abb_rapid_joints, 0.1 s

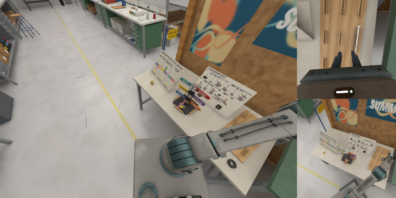R joints 83 55 0 77 12 37 140, 174 -649 140, 15 -17 -97, -78 -62 -1, 30. Torso joints 591. Base. Camera -3 146 834, 60 -3 -80, -6 -100 0
MoveAbsJ [82.6,55.2,0.2,77.3,11.8,37.3,140.4], vmax, fine, tool0;
g_MoveTo 29.8;
Set_torso [590.7];
Set_base [0.0,0.0,0.0];

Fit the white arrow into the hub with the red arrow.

MoveAbsJ [81.5,64.7,-4.7,64.3,13.8,40.9,148.4], vmax, fine, tool0;
Set_base [0.1,0.0,0.0];
